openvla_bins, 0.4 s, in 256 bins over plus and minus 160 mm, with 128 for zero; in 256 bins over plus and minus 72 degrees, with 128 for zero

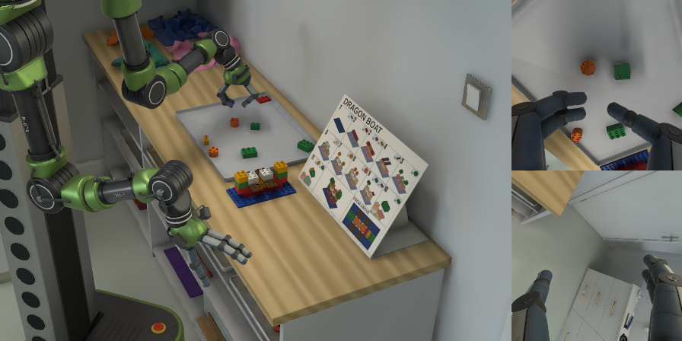R -72 219 1697, 68 72 11, 60 -47 -64, 126, tips 0 -75 146, 12 74 147, -12 74 147. L -60 -214 2539, 0 84 55, 98 11 -18, 26, tips 0 22 129, 12 -21 131, -12 -21 131. Base. Camera 2106, 0 -83 -56

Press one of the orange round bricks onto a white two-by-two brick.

128 128 128 128 128 128 255 128 128 128 128 128 128 128 128 128 122 137 151 128 125 126 53 128 128 128 128 128 128 128 128 128 128 128 128
